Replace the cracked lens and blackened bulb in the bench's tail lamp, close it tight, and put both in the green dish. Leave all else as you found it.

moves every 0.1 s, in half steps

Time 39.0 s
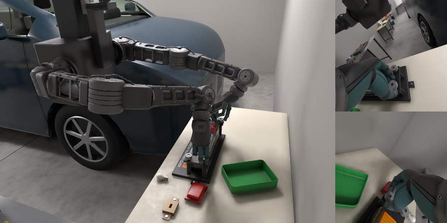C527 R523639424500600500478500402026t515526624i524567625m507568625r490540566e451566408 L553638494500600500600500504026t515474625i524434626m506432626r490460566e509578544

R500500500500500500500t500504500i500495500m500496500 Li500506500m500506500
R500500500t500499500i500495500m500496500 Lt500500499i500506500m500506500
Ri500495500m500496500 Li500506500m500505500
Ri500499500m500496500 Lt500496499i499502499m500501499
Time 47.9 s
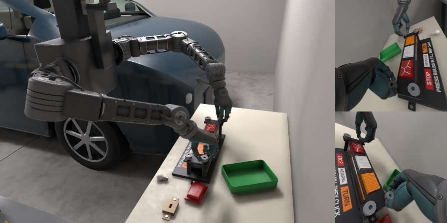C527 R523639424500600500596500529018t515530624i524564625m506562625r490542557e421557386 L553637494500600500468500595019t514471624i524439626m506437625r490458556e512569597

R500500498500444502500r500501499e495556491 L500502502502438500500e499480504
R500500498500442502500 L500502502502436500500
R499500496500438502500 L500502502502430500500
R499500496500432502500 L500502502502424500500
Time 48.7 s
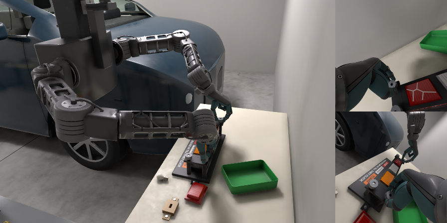C527 R523639424501600500521500598018t516530624i524564625m506562625r490543556e432575391 L553637494499600499400500506019t516471624i524438626m506437625r490457555e514566586

R498500498498396502500 L500500500504382499500
R498498498498394502500 L500496500504382499500e501518395
R496496501499392504500e593496602 L498494500502382500500
R498494500499402504500 L498494500502394500500
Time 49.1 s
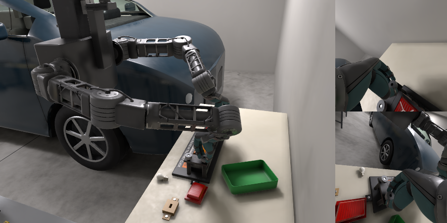C527 R523638424501600501448500585018t513529623i524563625m506563625r490543556e450576408 L553637494500600500429500429019t517472624i524438626m506438625r490457555e515570565

R498494500498440502500 L498496498502436500500t500485496
L498500498502476500500
R498500498498496500500 L498500500
Lt500490498i499506498m500504499
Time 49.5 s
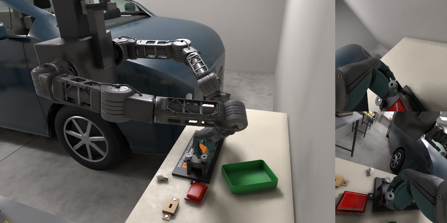C527 R523637424500600500434500575018t513529624i524563625m506562625r490543556e456576416 L553636494500600500444500417019t516472624i524438626m506438625r490457555e513572558

hold
R498496500 L500496500t500487497i499507498m500505498e500492502
R500478500t503511497m500493498 L500480500t500488497i499506498m500505498e502472502
R501462494500504500500 L500464502500504500500
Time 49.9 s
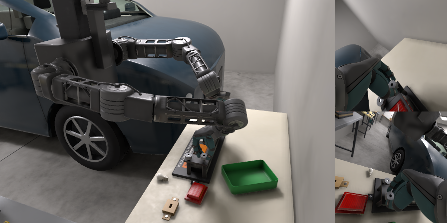C527 R523634424500600500434500575018t514529624i524563625m506562625r490543556e456575416 L552634494500600501444500417019t515472625i524438625m507437625r490457555e514570558

R507464481500522500500 L508464513500516500500e502458530
R513482464500546500500e487496482 L516480530500534500500t501489497m499504498e504468558
R521504447502574500500t501507499i499496499m500496499e479502469 L526502553500562500500e508474598
R527526434502592500500 L533528564498580500500e504498627
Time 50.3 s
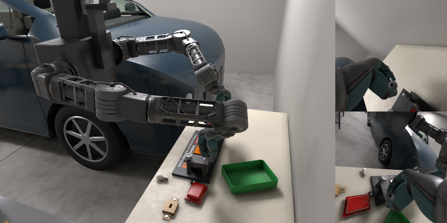C527 R526632415500600500467500595019t515528624i524563625m507562625r490543556e453573412 L557631502500600500420500440019t515472624i524438625m506437625r490457555e515563569

R526564428502592500500t501509498 L531566564500576502500e498524615
R525588434500582500500t501511497i499495498m500496498e481522480 L524590553500560500500t501487496i499507498m500506498e494536588
R522600440500574500500t501512496i499494498m499495497e473550482 L518594540500548500500t501485496i499508498m500507498e495534561
R521588449500566498500m499494497e473554482 L516580530498538500500e492530544
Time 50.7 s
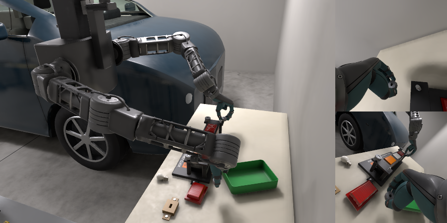C527 R531650403499600500525500597019t515529624i524563625m506562625r490543556e449580407 L561648512500600501402500478019t514471624i524439626m506437625r490457555e514569588

R511574466500544498500t501512497 L511564521498524500500e494526527
R508550483500518498500 L506548513498512500500m500507497e497516510
R507538493500504498500 L505538505e500514498
R504528499t500507498i499496499m500497499 L504530501e500514498
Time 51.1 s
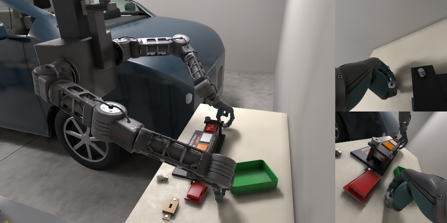C527 R533660399500600501538499593018t515529624i524563625m506561625r490543556e449588409 L563658515499600500401499486019t514471624i524439626m506437625r490457555e513573592

R500514500 L500516500
hold
hold
R500502500t501509498i499495499m500496499
